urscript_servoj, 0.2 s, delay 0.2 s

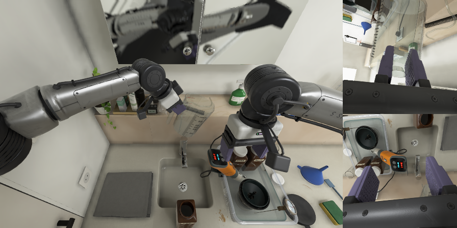R joints 103 49 -83 117 -65 104 -108, 409 -205 563, -17 1 -99, 0 100 1, 77. L joints 105 13 -100 75 115 -56 -18, 610 -71 543, 14 -52 -84, 97 25 0, 22. Torso joints 670. Base. Head -6 46. Camera 240 -8 891, 69 -7 -72, -10 -99 0
servoj([1.8025, 0.8509, -1.4516, 2.0408, -1.1286, 1.8087, -1.8813]) # right
rq_move(45) # right
servoj([1.8376, 0.2276, -1.7394, 1.3145, 2.0091, -0.9849, -0.3066]) # left
rq_move(196) # left
set_torso([0.670])
set_base([0.000, 0.000, 0.0000])
set_head([-0.1012, 0.8007])

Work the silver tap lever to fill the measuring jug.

rq_move(135) # right
servoj([1.8107, 0.2695, -1.8883, 1.4858, 1.9076, -0.9567, -0.1854]) # left
rq_move(254) # left
set_base([0.000, 0.000, -0.0001])
set_head([-0.0994, 0.8006])
